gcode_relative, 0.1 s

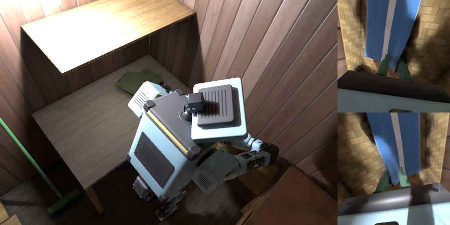R 456 -87 37, 42 3 -91, 91 2 42, 26. L 450 98 36, 42 1 -91, -91 -2 -42, 26. Base. Camera -488 -337 1446, 45 38 -81, 75 -65 11

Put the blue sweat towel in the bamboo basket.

T1 G91 G1 X-1.7 Y0.3 Z0.4 A-0.2 B0.5 C0.0 S25.9
T2 G91 G1 X-1.4 Y0.0 Z0.5 A0.0 B0.4 C0.0 S25.6
